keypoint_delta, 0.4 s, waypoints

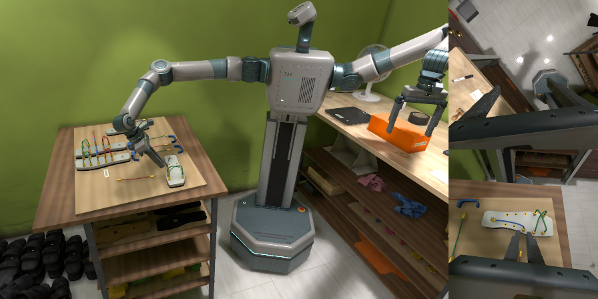R -257 745 1122, 49 85 17, 27 4 -96, 18. L 711 462 974, 0 100 0, -99 0 12, 128. Base. Camera 833, 2 51 86, 100 -4 0

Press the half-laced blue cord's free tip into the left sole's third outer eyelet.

R491478479500478543480505547 L500501500 B500500500
